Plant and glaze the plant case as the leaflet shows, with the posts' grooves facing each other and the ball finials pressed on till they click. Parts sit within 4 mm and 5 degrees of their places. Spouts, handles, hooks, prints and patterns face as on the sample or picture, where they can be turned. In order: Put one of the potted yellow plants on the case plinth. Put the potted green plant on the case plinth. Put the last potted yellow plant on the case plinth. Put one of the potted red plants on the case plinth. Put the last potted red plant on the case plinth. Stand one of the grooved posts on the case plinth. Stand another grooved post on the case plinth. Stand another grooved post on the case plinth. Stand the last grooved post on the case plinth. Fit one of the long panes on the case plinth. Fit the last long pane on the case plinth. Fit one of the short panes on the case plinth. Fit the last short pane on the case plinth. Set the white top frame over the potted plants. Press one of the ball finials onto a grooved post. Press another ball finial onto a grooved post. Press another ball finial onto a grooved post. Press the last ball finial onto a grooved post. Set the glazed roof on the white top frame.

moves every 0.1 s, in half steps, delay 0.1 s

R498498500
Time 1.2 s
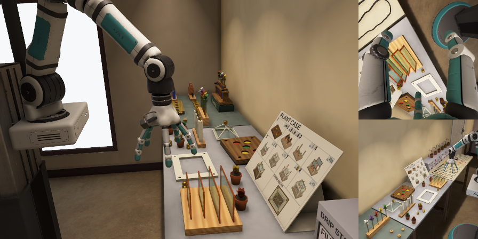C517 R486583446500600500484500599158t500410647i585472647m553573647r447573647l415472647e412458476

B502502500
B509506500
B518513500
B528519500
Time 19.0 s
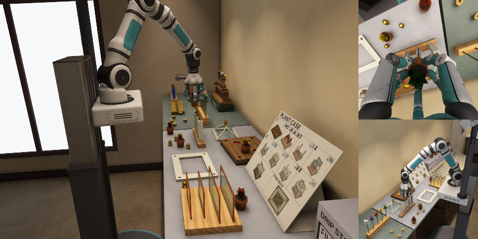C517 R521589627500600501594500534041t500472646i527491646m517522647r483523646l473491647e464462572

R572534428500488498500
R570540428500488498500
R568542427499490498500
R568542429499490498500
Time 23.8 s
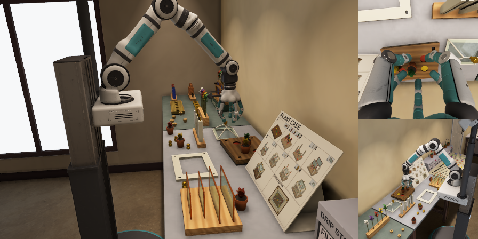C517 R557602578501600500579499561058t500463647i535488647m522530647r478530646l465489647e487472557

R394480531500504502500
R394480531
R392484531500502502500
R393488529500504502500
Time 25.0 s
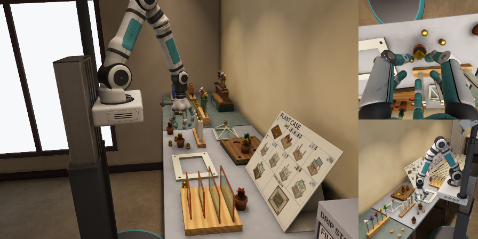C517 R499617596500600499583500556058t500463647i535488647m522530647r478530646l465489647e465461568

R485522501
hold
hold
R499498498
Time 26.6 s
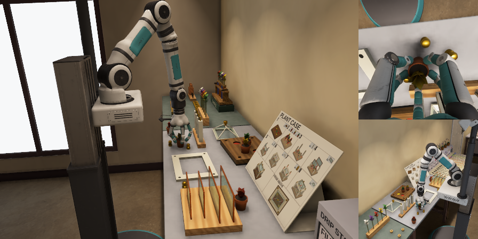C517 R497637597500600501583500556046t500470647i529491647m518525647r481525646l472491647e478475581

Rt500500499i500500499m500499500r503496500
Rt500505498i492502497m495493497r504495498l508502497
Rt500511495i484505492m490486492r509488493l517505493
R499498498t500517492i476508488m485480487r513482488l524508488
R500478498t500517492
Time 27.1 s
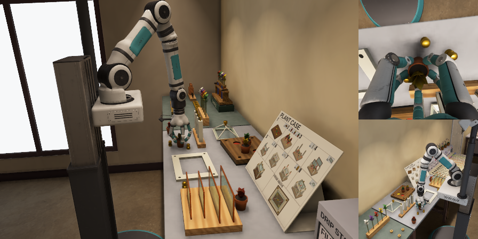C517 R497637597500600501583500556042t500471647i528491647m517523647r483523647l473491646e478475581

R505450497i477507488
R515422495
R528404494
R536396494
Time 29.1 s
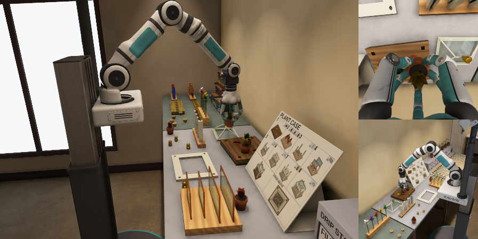C517 R565609589499600501579501561041t500472646i527492646m517523646r483522646l473491646e493480563

R587560489500496498500
R566558491
R541550493
R517530496
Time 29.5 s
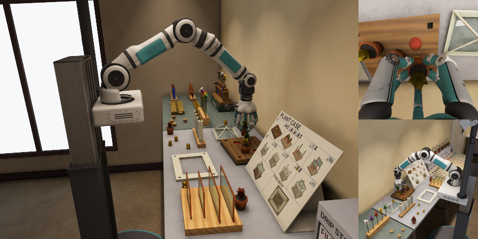C517 R584622587498600501578501563041t500472646i527492646m517523646r483522646l473491646e506498563

R504510499
hold
hold
hold
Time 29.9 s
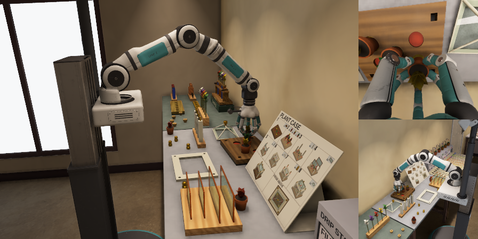C517 R586626587499600501578500563041t500472646i527492646m517523646r483522646l473491646e508502563

R500506498
R500518498
R500522498
R499520498
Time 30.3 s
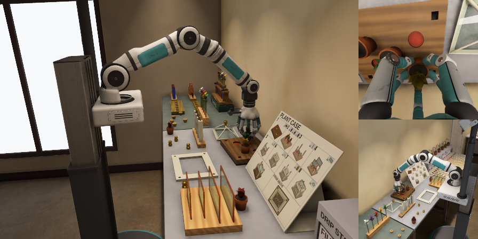C517 R586629587499600501578500563041t500472646i527492646m517523646r483522646l473491646e509503564

R497512497
hold
hold
Rt500511496i485505493m491487493r509489494l515505493
Rt500503499i496501499m498497499r502497499l504501499
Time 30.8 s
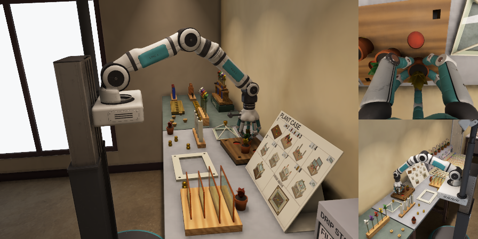C517 R586631587499600501578500563041t500471646i528492646m517523646r483523646l473491646e510505564

Rt500499500i501500500m500501500r499500500l499500500
hold
Rt500499500m500500499r500500499
Ri501500500m500500499r500500499l499500500
Rt500496500i503499500m502502500r498503500l497499500
Ri504498500m502503500r498503500l496499500
Ri503499499l497499499
Ri501499500l498499500
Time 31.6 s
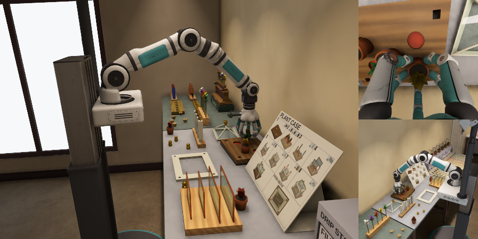C517 R586631587499600501578500563049t500467647i531491647m519526647r481526646l469490647e510505564

R498490500m501501500
R498466500
R498438500r500501501
R494412501
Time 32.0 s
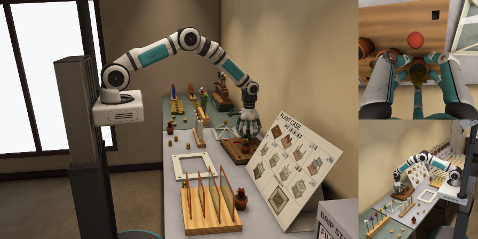C517 R586630587499600501578500563052t500466647i533490647m520528646r480527646l468489647e509503564

R484400507500502500500t500498500i502499500m501502500r499502500l498499500
R463404516500506500500t500497500i503499500m502502500r499502500l497499500
R444418528500508500500
R425440540500510500500t500499500r499501500
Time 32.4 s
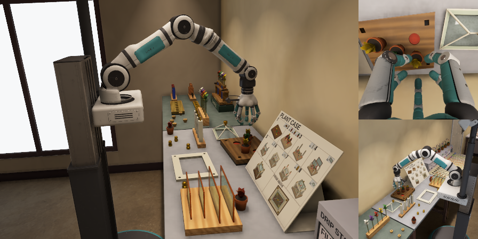C517 R583610589500600501579500561056t500464647i534489647m521529647r479529646l466489647e501490563

R413462548500512500500
R408478551500512502500
R406484550500512502500
R406488552500514500500
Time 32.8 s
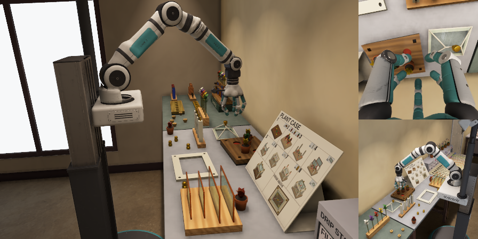C517 R565600599500600500584499555058t500463647i535489647m522530647r478530647l465488647e489477566

R406490552500514500500
R406490552500514500500
R406490550501512502500
R406490550501512502500
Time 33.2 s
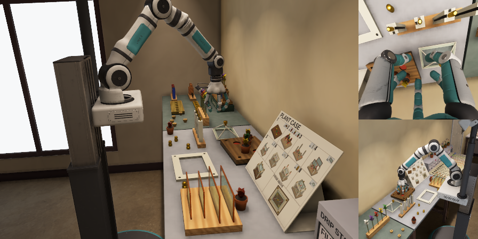C517 R545598611501600500589499545058t500463647i535489647m522530647r478530647l465488647e478470570

R404492550500514500500
R404494552500514500500
R406500552502512500500
R408506551501512502500
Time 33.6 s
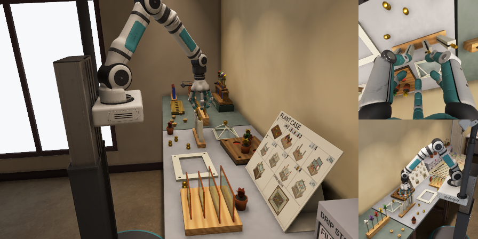C517 R525597622501600500593499536058t500463647i535489647m522530647r478530647l465488647e468465573

R409516549500512502500
R413534546500512500500
R418552543500512500500
R422558544502512500500
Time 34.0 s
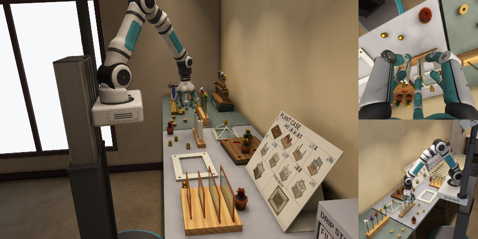C517 R506601633501600499596499528058t500463647i535489647m522530647r478530647l465488647e461465579

R425560542502510500500
R425560540502510500500
R430556537502510500500
R444546528502508500500
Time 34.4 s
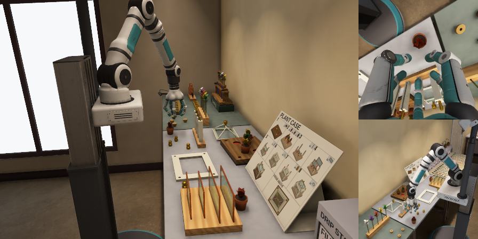C517 R489615643501600499598499520058t500463647i535489647m522530647r478530647l465488647e459470590

R463532516
R484514507502502500500
hold
hold
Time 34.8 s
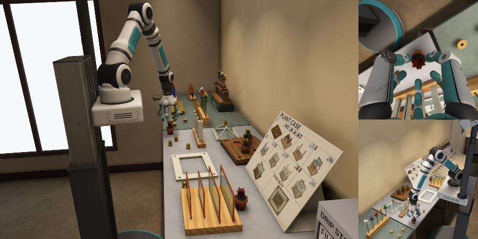C517 R481622648501600500599499516058t500463647i535489647m522530647r478530647l465488647e457474596

R500498498500500500500
R500512498
R500530498500500502500
R500546498
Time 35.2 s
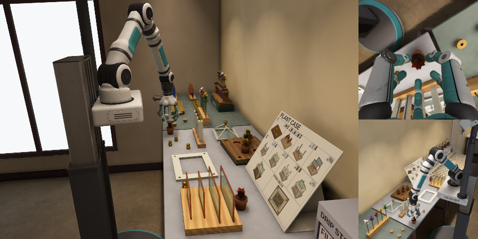C517 R481623648501600500599499516058t500463647i535489647m522530647r478530647l465488647e457475597

R499556498
R499550498
R499534498t500501500i499500500l501500500
R499516498t500504500i495501500m497497500r502497500l504502500
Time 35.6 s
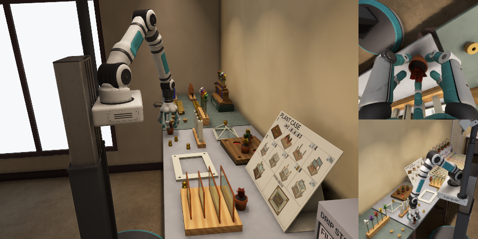C517 R481634648500600499599500515058t500463647i535489647m522530647r478530647l465488647e460482603

R499504498t500505500i495502500m497496500r503496500l505502500
Rt500505500i495502500m497496500l505502500
Rt500505500i495502500m497496500r503496500l505502500
Rt500505500i495502500m497496500r503496500l505502500
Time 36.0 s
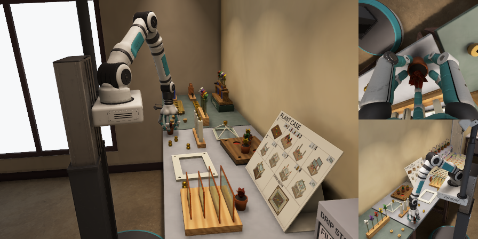C517 R481637648500600500599500516050t500468647i531490647m519527647r481527647l469490647e461484604

Rt500505500i495502500m497496500r503496500l505501500
Rt500501500i499500500m499498500r501500500l501500500
Rt500505498i492502497m496494497r505494497l508502497
Rt500512494i483505492m491487492r510487492l516505492
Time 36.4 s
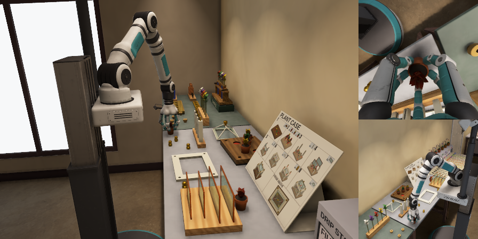C517 R481637648500600500599500516044t500471647i528491648m518525647r482525647l471491647e461484604

Rt500517491i476507487m486480488r514480488l524507487
R501478496
R504450493m487482489l522507489
R521424482r513482489
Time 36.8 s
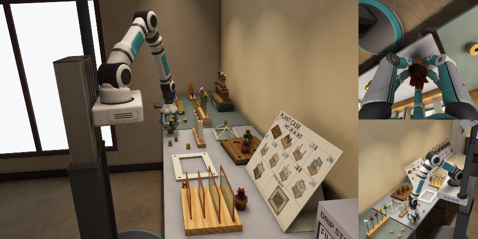C517 R482634648500600500599500516041t500472646i527491647m517523646r483523646l473492646e460483603

R540412470
R555412459
R564416453
R567422450500500500500
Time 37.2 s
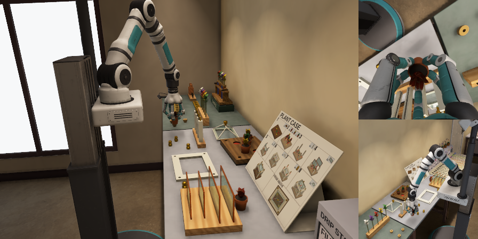C517 R491616641500600500599500516041t500472646i527492646m517523646r483523646l473492646e460472591

R569424448
R569426448
R569426448
R574432447
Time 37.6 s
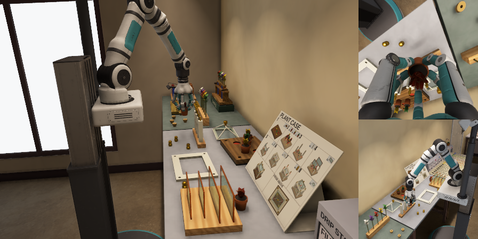C517 R506600630500600501599500516041t500472646i527492646m517523646r483523646l473492646e461464578

R577440444
R582458439
R587480436
R589506436
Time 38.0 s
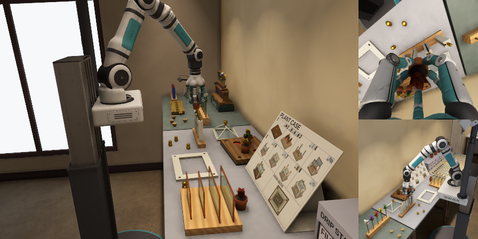C517 R523589618500600501599500516041t500472646i527492646m517523646r483523646l473492646e463461569

R586528438
R584540437
R582546439
R582546439
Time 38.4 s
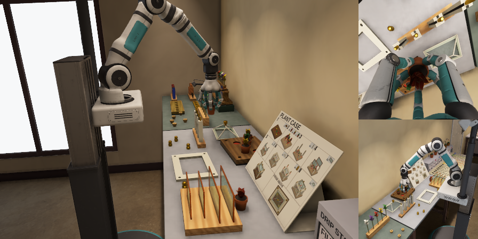C517 R542596605499600500599501516041t500472646i527492646m517523646r483523646l473492646e474466567

R582546439
R582548439
R579550440
R569562448
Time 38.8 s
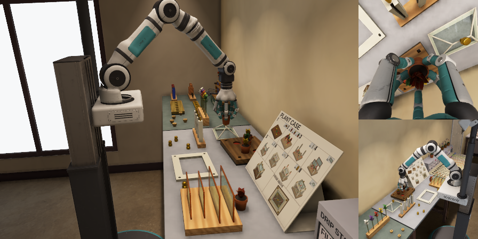C517 R561607592499600500599501516041t500472646i527492646m517523646r483523646l473492646e488475564

R555578459
R533578473
R515564487
R503536497
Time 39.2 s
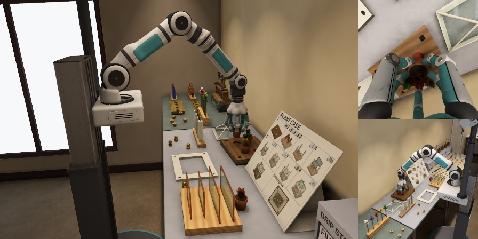C517 R571623585499600500599501516041t500472646i527492646m517523646r483523646l473492646e500488562

R499512498
hold
hold
hold
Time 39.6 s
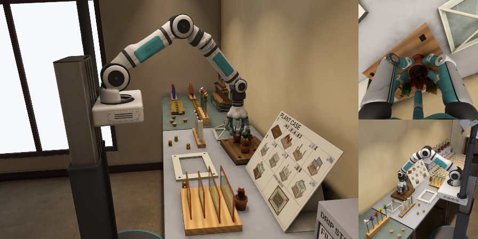C517 R572626584500600500599500516041t500472646i527492646m517523646r483523646l473492646e502491563

R496506499
R496520499
R496524499
R498520500
R496512499
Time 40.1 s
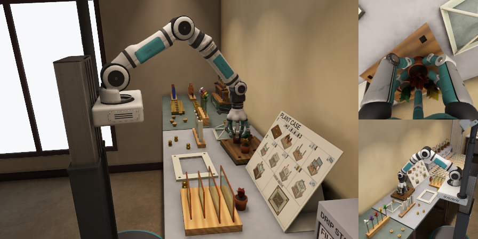C517 R571630585500600500599500516041t500472646i527492646m517523646r483523646l473492646e504493563

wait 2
R499500498t500514493i480506489m488483490r512483490l520506490
Rt500506497i490503496m495492496r506492496l509503496
Rt500499500i500500501m500500501r500500501l500500501
Ri501500500m500501500r500501500l499500500
Rm500501500r500501500
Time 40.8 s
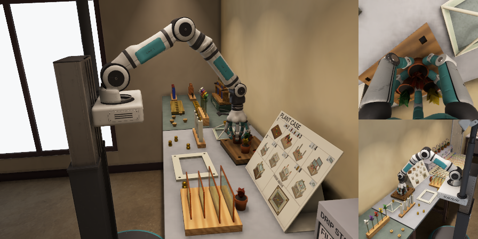C517 R571631585500600500599500516043t500471646i528491647m517524647r483524647l472491647e504494564

Rt500500499i500500499m500501499r500501499l500500499
Rt500498500i501499500m501501500r499501500l499500500
Rt500496500i503499500m502503500r498503500l497499500
Ri503499500l496499500
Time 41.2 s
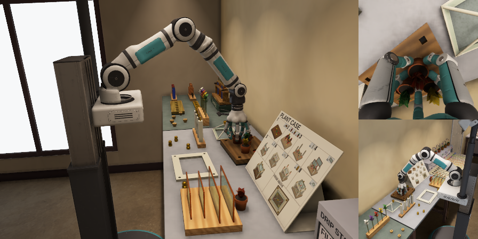C517 R571632585500600500599500516046t500470646i529491647m518526646r482526646l471491646e504495564

Rt500498500i503499500m501501500r499501500l497499500
R499496498t500499500
R499478498m501500500
R499452498r499500500l500499500
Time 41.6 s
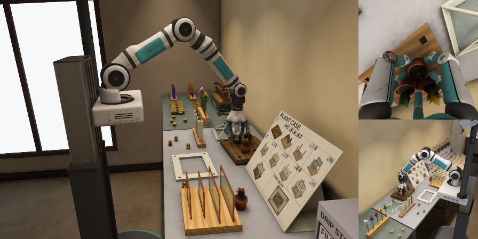C517 R571631585500600500599500516051t500467646i532490647m520528646r480528646l468490646e504495564

R497424493
R496404489t500498501i501500500m501501500r499501500l499499500
R495400470500496502500t500497501i503499500m502502500r498502500l497499500
R492410447499494504500
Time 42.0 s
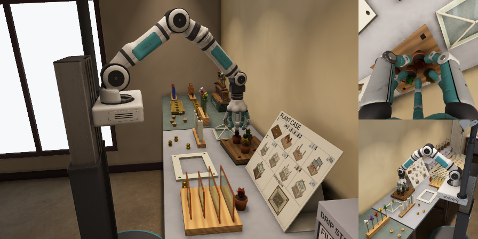C517 R571614583500600500599500516053t500465647i533490647m521528646r480528646l467489646e499485562

R487432423501492506500t500498500i502499500r499502500
R483456406501490506500m500501500
R481478397499488506500
R482490393499486506500
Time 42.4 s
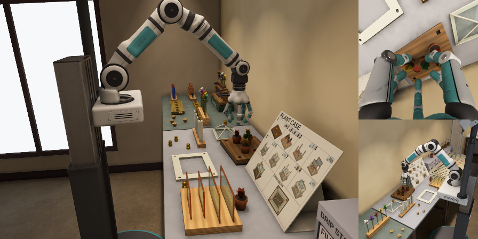C517 R568602569497600500598503521058t500463647i535489647m522530647r478530646l465489646e492476553

R482496393501486506500
R480500391501488506500
R480500393499488506500
R480498393499488506500
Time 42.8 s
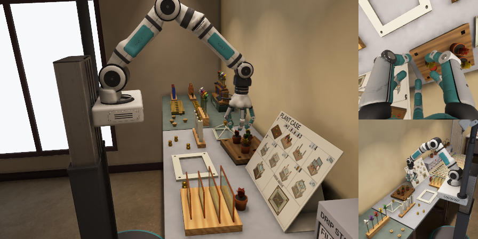C517 R564602543492600500594507532058t500463647i535489647m522530647r478530646l465489647e491473543

R480498393501488506500
R482498393501488506500
R482498393501488506500
R482498393501488504500
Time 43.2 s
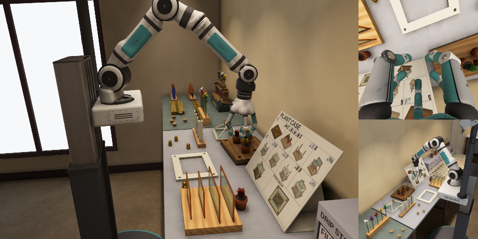C517 R560601520488599500591511541058t500463647i535489647m522530647r478530646l465489647e490473533

R480500393501488504500
R480500393499488506500
R480498393499488506500
R481498395501488506500
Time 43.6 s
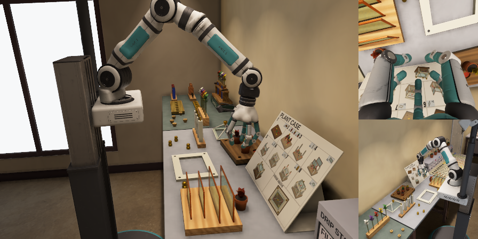C517 R556601497484599499586515549058t500463647i535488647m522530647r478530646l465489647e490475523

R481500395501488506500
R481502395501488506500
R480514399501488504500
R482530401501488504500
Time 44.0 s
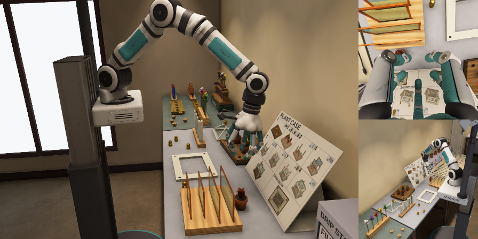C517 R552602474479598499581517557058t500463647i535488647m522530647r478530646l465489647e491480512

R482552416501490504500
R486572435501492504500
R491572461
R496558483498498500500
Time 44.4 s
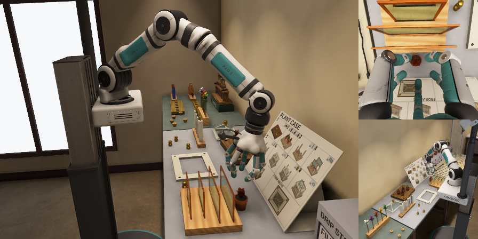C517 R549615458476597500576519563058t500463647i535488647m522530647r478530646l465489647e494491502

R497534497
R498512501
hold
hold
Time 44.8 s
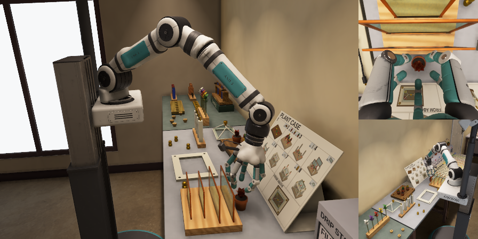C517 R549621456476597499576519563058t500463647i535488647m522530647r478530646l465489647e497496499

hold
R499512504
R499532504
R499550504
R500560502
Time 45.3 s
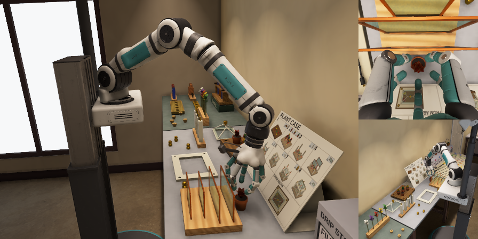C517 R549625457476597499576519563058t500463647i535488647m522530647r478530646l465489647e498498499

R498552501
R498536501t500501500i499500500m500499500
R498518500t500505500i495502500m498497500r502497500l504501500
Rm497496500r503496500
